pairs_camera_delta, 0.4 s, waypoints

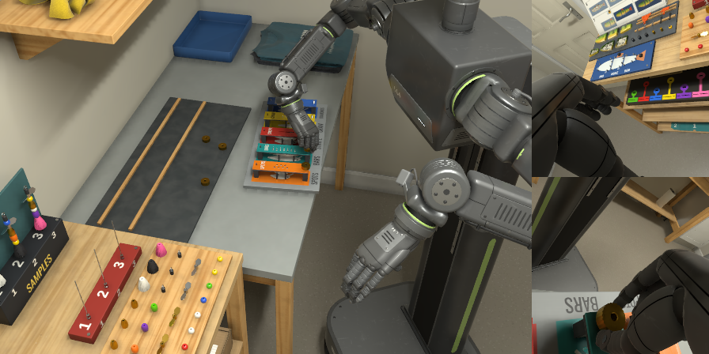R 121 -87 1703, 2 75 66, 65 49 -57, 13, tips 13 21 105, 13 57 106, 5 36 62, -8 34 55, -17 33 50. L 174 164 962, 2 74 67, 90 -31 31, 81, tips 13 10 103, 18 -89 104, 3 -90 105, -11 -90 102, -24 -88 86. Base. Camera 1963, -2 -74 -67

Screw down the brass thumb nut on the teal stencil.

R: position x=+0 y=+1 z=+0 rotation rx=+0.8 ry=+17.7 rz=+15.4 grip=-13 thumb thumb_x=+2 thumb_y=+11 thumb_z=-2 index index_x=+2 index_y=-12 index_z=-4 middle middle_x=+0 middle_y=+0 middle_z=-3 ring ring_x=+0 ring_y=+0 ring_z=-3 little little_x=+0 little_y=+0 little_z=-2 | L: position x=+0 y=+0 z=+0 | base forward=+0 left=+0 turn_left=+0.0
